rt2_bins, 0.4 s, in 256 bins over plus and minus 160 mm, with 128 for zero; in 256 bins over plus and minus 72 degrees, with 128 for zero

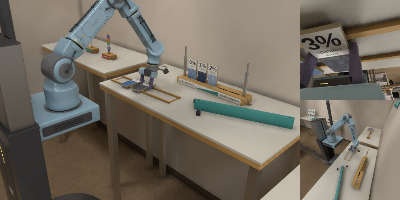R 518 -65 18, -21 -2 -98, 6 -100 0, 56. Base. Camera -458 -1183 616, 60 68 -41, 75 -66 0

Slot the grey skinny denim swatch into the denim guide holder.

0 128 129 128 128 128 128 94 128 128 128
